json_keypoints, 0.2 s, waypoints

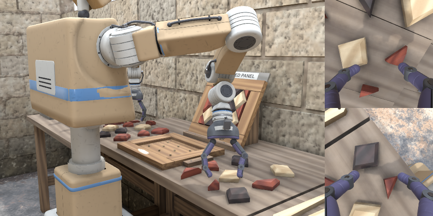R 242 -420 136, -27 -34 -90, -78 62 0, 68, tips 0 -43 146, 0 42 147. L 455 424 133, 0 0 -100, -39 92 0, 68, tips 0 43 146, 0 -42 147. Base. Camera -435 -1072 487, 57 80 -17, 81 -58 -1
{"right": {"points": [274.6, -378.9, 244.1, 276.2, -447.8, 136.4, 207.0, -392.7, 136.4], "thumb": [0.0, -43.2, 146.2], "index": [0.0, 41.9, 146.5]}, "left": {"points": [454.8, 424.6, 253.2, 437.7, 465.1, 133.2, 471.7, 383.9, 133.2], "thumb": [0.0, 43.0, 146.3], "index": [0.0, -41.7, 146.7]}, "base": [0.0, 0.0, 0.000]}

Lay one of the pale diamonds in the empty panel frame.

{"right": {"points": [274.5, -380.2, 243.5, 276.0, -449.0, 135.7, 207.0, -394.0, 135.7], "thumb": [0.0, -43.0, 146.2], "index": [0.0, 42.2, 146.5]}, "left": {"points": [455.0, 423.2, 253.8, 437.8, 464.1, 133.8, 472.1, 382.3, 133.7], "thumb": [0.0, 42.8, 146.5], "index": [0.0, -42.1, 146.7]}, "base": [-0.1, -28.3, -0.007]}
